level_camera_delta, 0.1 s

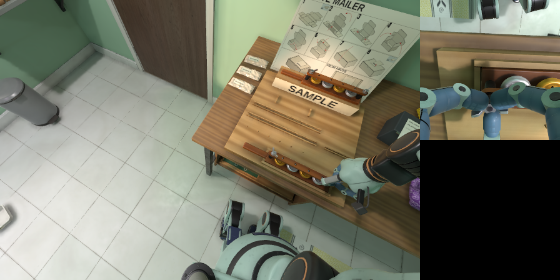R 384 540 95, 0 100 -1, -55 1 83, 8, tips 0 -11 131, 9 4 132, -12 9 132. Base. Camera 615, 0 91 41, 100 0 0

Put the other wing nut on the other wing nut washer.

R500500501500554499492t500504498i493498496m508494494 B500500500
